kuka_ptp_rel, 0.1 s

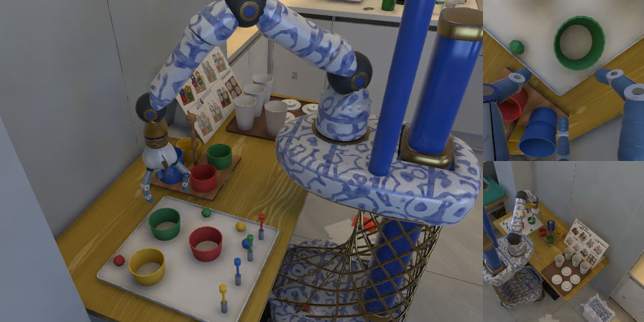R joints -38 49 -6 93 7 38 11, 483 277 845, 1 -1 -100, 95 30 1, 97, tips 0 -57 147, 49 28 147, -49 28 147. Torso joints 572. Base. Camera -36 970 1558, 30 -74 -60, -93 -37 -1

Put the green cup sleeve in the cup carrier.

PTP_REL {A1 -1.44, A2 1.12, A3 0.09, A4 -0.98, A5 0.02, A6 0.00, A7 1.23}
GRIP(97.4)
